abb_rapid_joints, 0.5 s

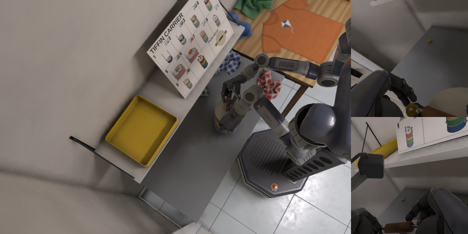R joints -31 3 13 86 65 -54 -2, 403 106 301, -31 85 -44, 94 34 1, 9, tips 15 30 124, 15 64 125, 6 43 74, -10 40 66, -21 39 60. L joints 53 -9 -74 108 -47 -102 82, 355 197 256, 0 0 -100, -30 -95 0, 23, tips 15 -27 124, 24 -65 125, 6 -66 125, -10 -40 66, -22 -39 60. Torso joints 842. Base. Camera 207 579 1484, 29 -21 -93, -82 -55 -13
T_ROB_R: MoveAbsJ [-31.1,3.2,12.8,86.1,64.6,-54.1,-2.1], vmax, fine, tool0;
T_ROB_R: g_MoveTo 8.7;
T_ROB_R: Set_thumb [14.9,29.8,124.2];
T_ROB_R: Set_index [15.1,63.8,125.1];
T_ROB_R: Set_middle [6.5,43.2,73.9];
T_ROB_R: Set_ring [-9.6,40.1,66.0];
T_ROB_R: Set_little [-21.3,39.2,59.6];
T_ROB_L: MoveAbsJ [53.3,-9.3,-73.7,107.6,-47.2,-101.8,81.6], vmax, fine, tool0;
T_ROB_L: g_MoveTo 22.8;
T_ROB_L: Set_thumb [15.3,-27.3,124.3];
T_ROB_L: Set_index [24.1,-64.7,125.2];
T_ROB_L: Set_middle [6.5,-65.6,125.4];
T_ROB_L: Set_ring [-9.9,-39.6,65.8];
T_ROB_L: Set_little [-21.6,-38.7,59.8];
Set_torso [842.5];
Set_base [0.0,0.0,0.0];

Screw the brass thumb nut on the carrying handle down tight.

T_ROB_R: MoveAbsJ [-31.1,3.3,12.8,86.1,64.6,-54.1,-2.1], vmax, fine, tool0;
T_ROB_R: Set_thumb [14.5,30.0,123.9];
T_ROB_R: Set_index [14.7,63.6,125.0];
T_ROB_R: Set_middle [6.4,43.1,73.9];
T_ROB_R: Set_ring [-9.7,40.1,65.6];
T_ROB_R: Set_little [-20.9,39.4,58.7];
T_ROB_L: MoveAbsJ [53.3,-9.3,-73.8,107.5,-47.2,-101.9,81.7], vmax, fine, tool0;
T_ROB_L: g_MoveTo 1.8;
T_ROB_L: Set_thumb [16.2,-43.9,120.8];
T_ROB_L: Set_index [23.3,-58.9,124.6];
T_ROB_L: Set_middle [6.5,-58.3,123.8];
T_ROB_L: Set_ring [-9.9,-40.6,63.8];
T_ROB_L: Set_little [-20.6,-39.7,57.8];
